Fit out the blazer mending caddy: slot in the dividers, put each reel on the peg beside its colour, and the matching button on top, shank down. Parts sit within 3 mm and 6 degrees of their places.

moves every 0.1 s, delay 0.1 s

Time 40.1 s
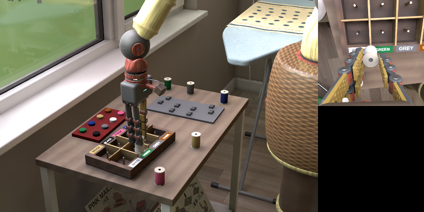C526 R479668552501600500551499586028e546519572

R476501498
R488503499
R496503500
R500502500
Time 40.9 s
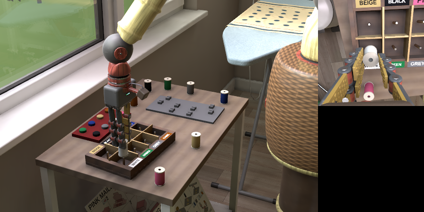C526 R472670551500600500551500586028e542524571

R502498501
hold
R502500500
R502502500
R501507500
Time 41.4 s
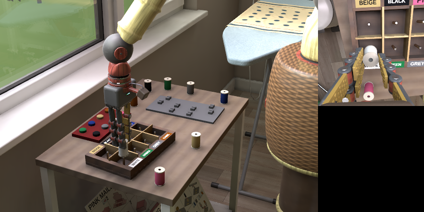C526 R472671551500600500551500586028e542525571

R501511500
R502514501
R501512501
R501509501
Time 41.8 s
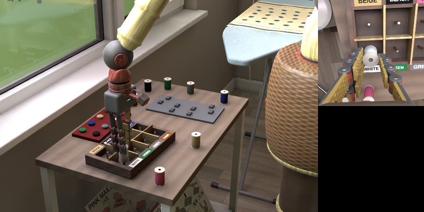C526 R472676551500600500551500586028e540529571

R502506500
R502502500
hold
hold
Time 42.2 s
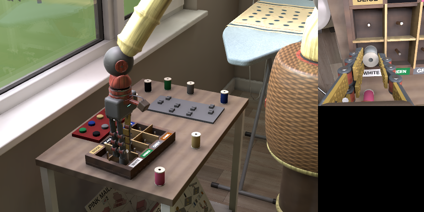C526 R472679551500600500551500586028e539530570

R501498501500499500516
hold
hold
R501498500
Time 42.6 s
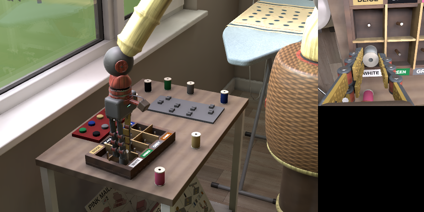C526 R472679551500600500550500586034e539530571

hold
hold
hold
hold
R502490500
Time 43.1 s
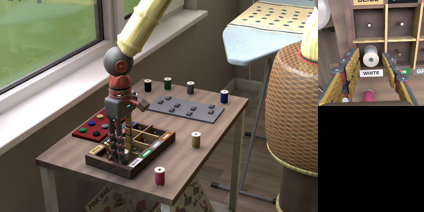C526 R472679551500600500550500586044e539530570

R505483498
R514482491
R526488484
R534493477
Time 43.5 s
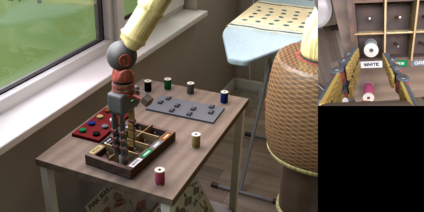C526 R480673546500600500550500586044e543524568

R539496473
R539498473
R536499476
R528502482
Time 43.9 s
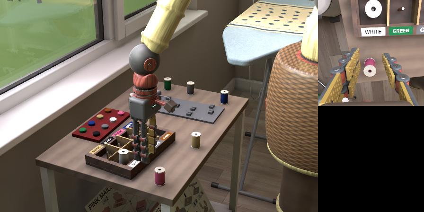C526 R494673535500600501550500586044e551519561

R520505488
R511507493
R505506498
hold
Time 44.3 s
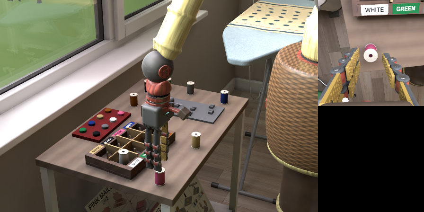C526 R499676532500600501550499586044e552520558

hold
hold
R501498500
hold
hold
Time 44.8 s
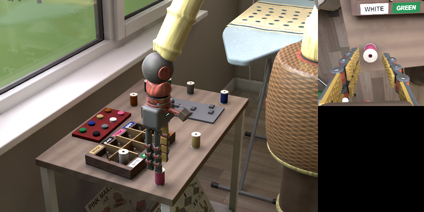C526 R499676532500600500550500586044e552520558

hold
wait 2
R501504500
R501509500
R501510500
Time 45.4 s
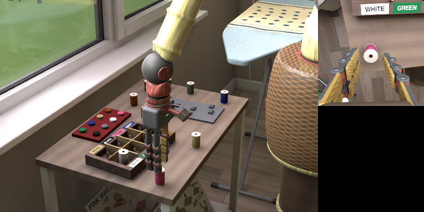C526 R499678532500600500550500586044e551522558

R501507500500500501477
R502505500
R502503501
R502501501
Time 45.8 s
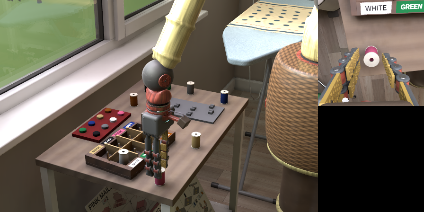C526 R499682531500600500550500586044e550524557

hold
R501498500
hold
hold
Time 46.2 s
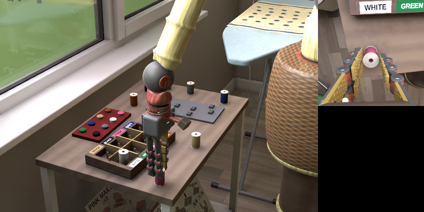C526 R499682531500600500550500586028e550525557

hold
R500489502500500500492
R499478505
R494471516
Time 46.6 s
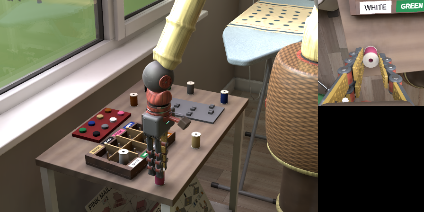C526 R499680532499600500550500586028e552521558

R489471528
R483476538
R481484544
R480492546500501500500
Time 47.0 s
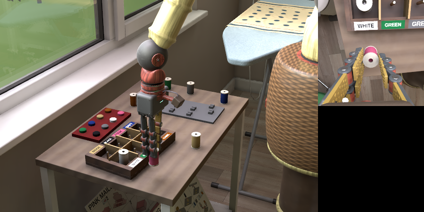C526 R493669545500600500550500586028e551515569

R479495546
R480497547
R480497547
R480498546
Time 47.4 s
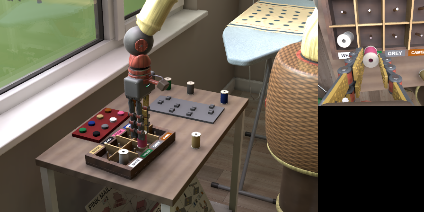C526 R483668565500600499551501586028e546516581

R481499543
R485500535
R490500525
R495502513
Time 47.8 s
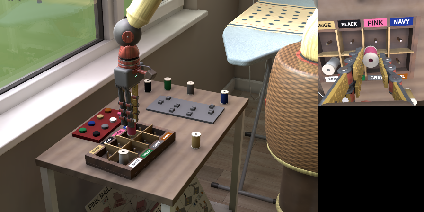C526 R475669582500600499551500586028e543519590

R499504505
hold
hold
hold
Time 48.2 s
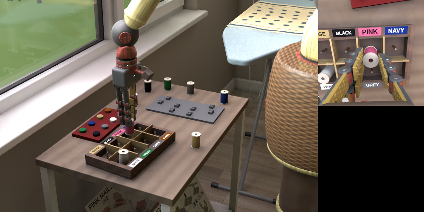C526 R474670584500600500551500586028e542520590

R501498501
hold
R500500501
R500503501
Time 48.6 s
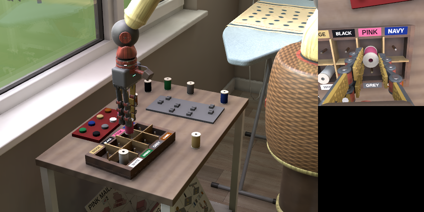C526 R474670585500600500551500586028e542520590

R501507500
R501511500
R501513500
R502513501
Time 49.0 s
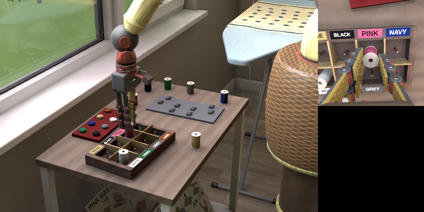C526 R474676585500600500551500586028e540524590

R502509501
R501506500
R501502500
hold
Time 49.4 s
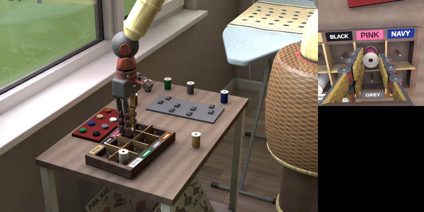C526 R474679585500600500551500586028e538527590

hold
hold
R501498500500500500516
hold
hold
R501498501
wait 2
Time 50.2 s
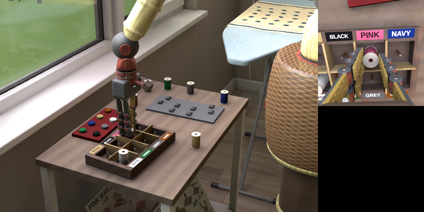C526 R474679585500600500551500586036e538527590

hold
hold
hold
hold
R502488501
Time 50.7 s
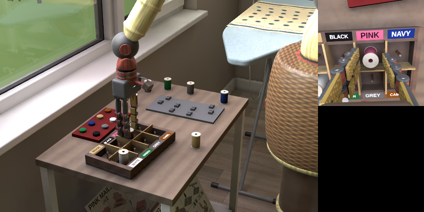C526 R474679585500600500551500586044e538527590

R502479505
R503476520
R506481536
R507488547
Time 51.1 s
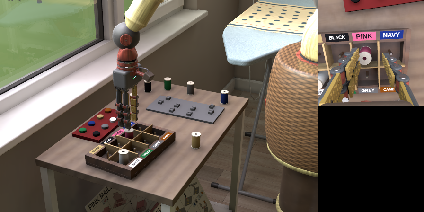C526 R475671593499600500551500586044e542520595

R507495552
R507498553
R507498553
R507498553
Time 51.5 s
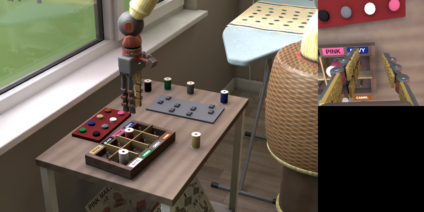C526 R477670616500600500551501586044e543519608

R507498553
R507498553
R507499553
R507499553
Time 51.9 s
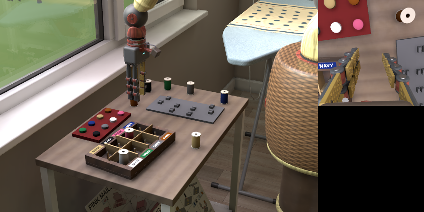C526 R480670639500600500551501586044e545520622

R508499553
R507498554
R507498554
R507499553500500500500
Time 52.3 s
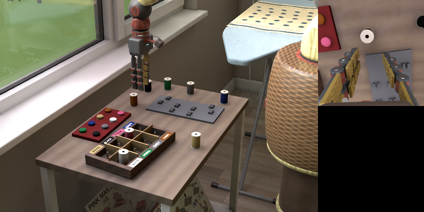C526 R482670663500600500551500586044e547523635

R507499552
R507500552
R507503549
R506508538
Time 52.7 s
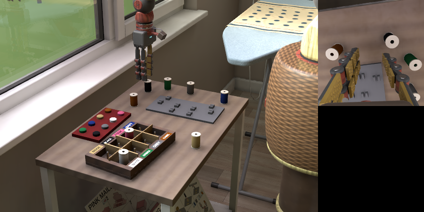C526 R485671685500600499551501586044e549528647

R504511526
R502511512
R501508503
hold
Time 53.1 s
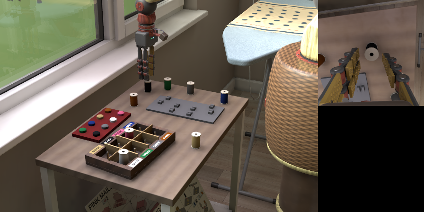C526 R485676693500600499551501586044e549533652

hold
R501498499
hold
hold
hold
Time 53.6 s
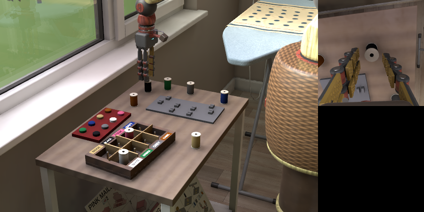C526 R486677693500600500551500586044e549533651

R501501501
R501504502
R501505501
R500503500
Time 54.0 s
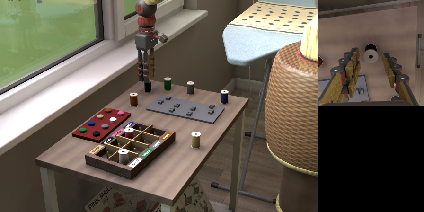C526 R486679693500600500551500586044e548535652

R500504500
R501506500500500500477
R501506500
R501504500
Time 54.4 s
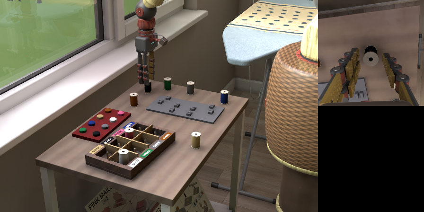C526 R485682693500600499551500586044e548538653

R501501499
hold
hold
hold
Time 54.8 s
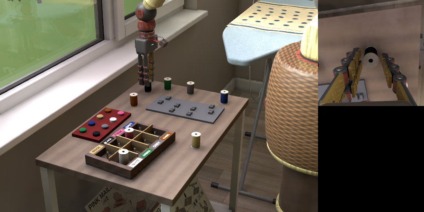C526 R486682693500600500551500586030e548538653

hold
hold
R500487498
R500476495500500500492
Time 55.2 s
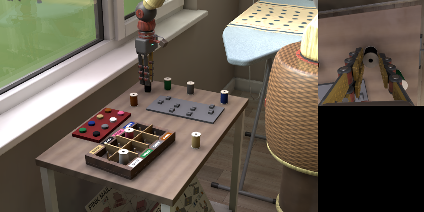C526 R485681693500600499551500586028e548537652

R498466484
R497464469
R494468457
R492478449
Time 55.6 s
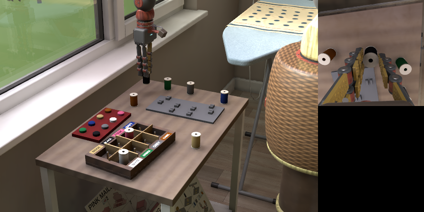C526 R484667681499600500551500586028e550524644

R492487446
R492492445
R492495445
R492497445
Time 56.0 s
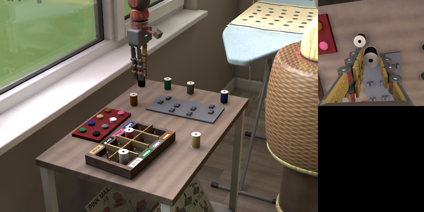C526 R479663654500600500551500586028e548519630

R493497446
R493498446
R493498446
R492499445
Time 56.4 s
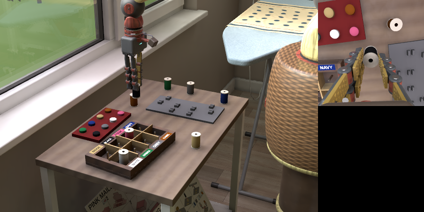C526 R476663633500600500551500586028e546517617

R492499445
R493498446500500500500
R493498446
R492498446
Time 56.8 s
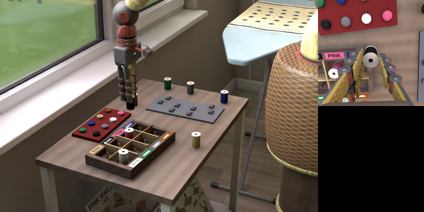C526 R472663609500600501551499586028e544517603

R492498446
R492498446
R493500447
R493503449
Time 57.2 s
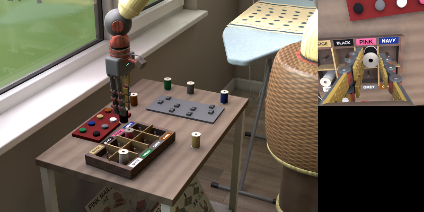C526 R468664585501600501551499586028e542519590

R495508460
R496512474
R500512488
R501508497
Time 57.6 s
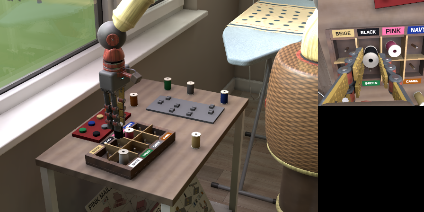C526 R466669572501600500551499586028e540524583

R501503500
hold
hold
hold
R502500501
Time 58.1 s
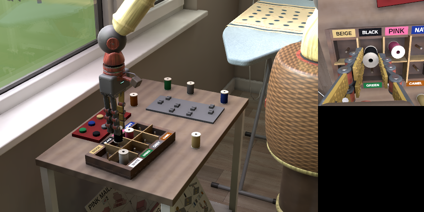C526 R466670571500600500551500586028e539525583

R502502501
R502507500500499501500
R501511500
R502513500500500500500
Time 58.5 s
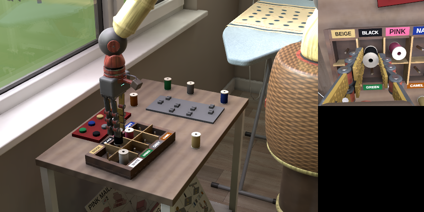C526 R467674571500600500550500586028e538528583

R501513501
R501510501
R502506500
R502502500
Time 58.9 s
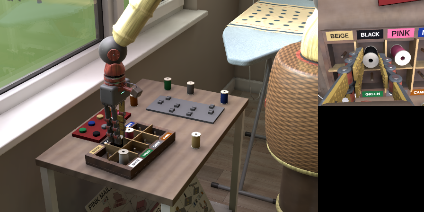C526 R466679572500600500551500586028e536531583

hold
hold
R501498501500500500516
hold
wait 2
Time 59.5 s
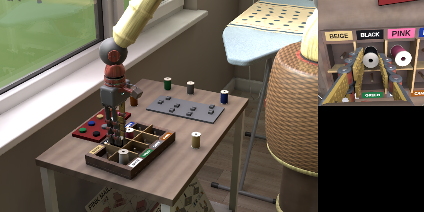C526 R466679572500600500551500586028e536532583

hold
hold
hold
hold
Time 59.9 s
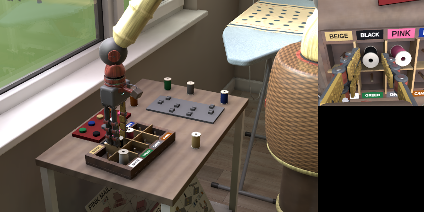C526 R466679572500600500551500586044e536532583

hold
hold
R502488501
R502478505
R502475521
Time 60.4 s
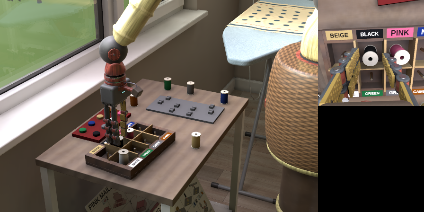C526 R467675572500600500550500586044e538528583

R504481538
R505489550
R505495554
R506499555
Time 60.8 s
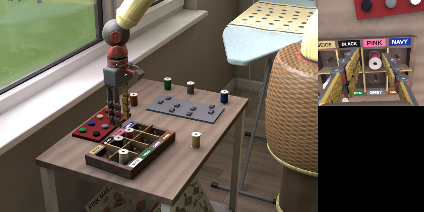C526 R468670592500600500551500586044e540523595

R506498555
R506497555
R506498555
R505498555
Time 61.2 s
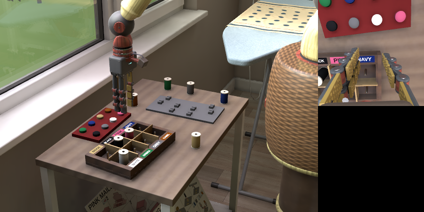C526 R470670616500600500551500586044e541523608

R505498555
R505498555
R506499555
R506500554
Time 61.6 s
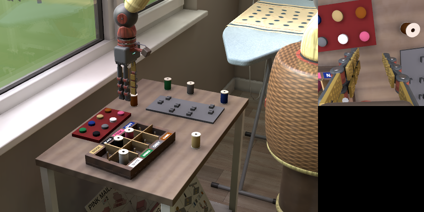C526 R472670640500600500550500586044e542524622

R505502551
R504507540
R503511528
R502512514
